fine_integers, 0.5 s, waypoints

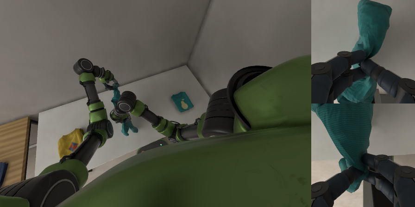R 338 85 398, 2 0 -100, 0 -100 0, 0, tips 0 -6 146, 12 6 148, -12 5 146. L 606 95 413, 0 0 -100, -2 -100 0, 0, tips 0 6 145, 12 -6 148, -12 -2 145. Base. Camera 90 -24 1045, 39 -17 -90, -39 -92 0
33795,8485,39825,-31383,-78,-237,0,0,-574,14570,1151,598,14795,-1152,454,14631,60649,9508,41252,31409,-245,51,0,0,578,14466,1152,-558,14759,-1151,-165,14522,0,0,0

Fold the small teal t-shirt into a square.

31018,7053,40425,-31396,-99,-92,0,0,2167,12876,1152,-1774,13488,-1152,-1476,13544,57978,7814,41652,31395,-370,9,94,0,-1876,12966,1151,1788,13462,-1152,1455,13608,5,-13,0
